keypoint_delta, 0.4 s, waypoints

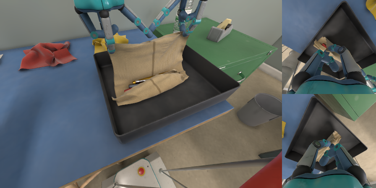R 121 125 330, 0 100 0, 30 0 -95, 0, tips 0 -3 121, -17 0 79, 0 10 124, -99 0 106. L -71 129 240, 0 100 1, -35 -1 94, 0, tips 0 7 122, -17 0 79, 0 -7 121, -99 0 106. Base. Head -26 52. Camera 253, 0 78 62, 100 0 0

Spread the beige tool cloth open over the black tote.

R489515521492497517493500517t500503498i500500500m500494497r500500500 L490514522491497519491501520t500496498i500500500m500510494r500500500 B500500501
